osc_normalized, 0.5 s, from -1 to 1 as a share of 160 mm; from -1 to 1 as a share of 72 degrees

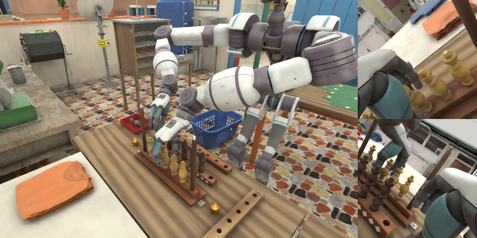R 670 -270 95, 43 17 -89, 83 30 46, 52, tips 21 22 153, 34 94 155, 9 95 155. L 799 -78 83, 14 12 -98, -99 10 -13, 52, tips 21 -22 154, 34 -95 155, 9 -94 155. Base. Camera 1247 396 623, -65 -59 -49, -67 74 0

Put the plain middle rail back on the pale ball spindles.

[-0.146, 0.263, 0.218, -0.020, 0.127, -0.070, 0.12, 0.000, 0.000, 0.000, 0.000, 0.000, 0.000, 0.000, 0.000, 0.000, -0.260, 0.135, 0.554, -0.036, 0.032, -0.039, 0.12, 0.000, 0.000, 0.000, 0.000, 0.000, 0.000, 0.000, 0.000, 0.000, 0.000, 0.000, 0.000]
